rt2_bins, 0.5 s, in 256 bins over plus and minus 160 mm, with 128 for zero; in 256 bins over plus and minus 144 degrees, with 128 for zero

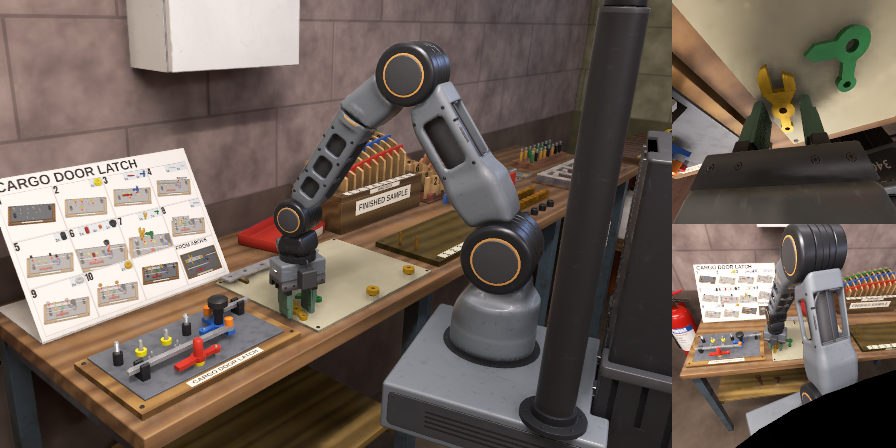R 435 -6 14, 0 0 -100, -53 -85 0, 37. Base. Camera -83 941 562, 40 -86 -33, -90 -43 3

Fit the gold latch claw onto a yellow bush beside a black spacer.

0 128 128 127 128 128 128 254 128 128 128
